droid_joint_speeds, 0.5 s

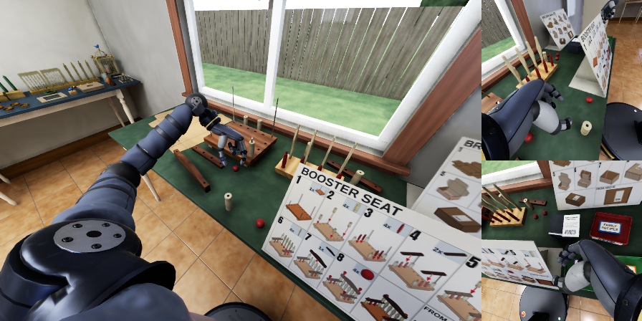R joints 101 104 -90 111 117 -76 44, 375 -398 225, -20 73 -65, 85 -20 -49, 28, tips 15 25 124, 23 68 125, 7 68 126, -10 41 66, -21 39 60. L joints 43 55 -21 94 108 -94 -14, 466 275 187, -39 -31 -86, -60 80 -1, 25, tips 15 -19 124, 15 -75 126, 6 -44 74, -10 -41 66, -21 -39 59. Torso joints 605. Base. Head 31 42. Camera 122 43 563, 64 38 -67, 51 -86 0

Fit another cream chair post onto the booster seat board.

[0.00, 0.01, 0.00, 0.01, 0.00, 0.00, 0.00, 0.72, 0.000, 0.000, 0.000, 0.000, 0.000, 0.000, 0.000, 0.000, 0.000, 0.000, 0.000, 0.000, 0.000, 0.000, 0.000, -0.40, 0.05, -0.02, -0.01, 0.07, 0.12, -0.40, 0.74, 0.000, 0.000, 0.000, 0.000, 0.000, 0.000, 0.000, 0.000, 0.000, 0.000, 0.000, 0.000, 0.000, 0.000, 0.000, 0.000, 0.000, 0.000, 0.000, 0.00, 0.00]
